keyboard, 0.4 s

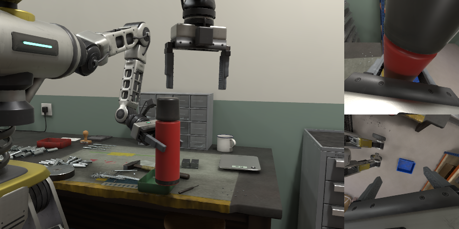R 53 7 631, -1 100 -1, 97 2 26, 110. L -2 197 867, 74 35 -58, -62 1 -79, 74. Camera 1112, 0 12 99, 100 -1 0

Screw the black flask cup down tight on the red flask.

L> a20 f3 w82 q15 x11
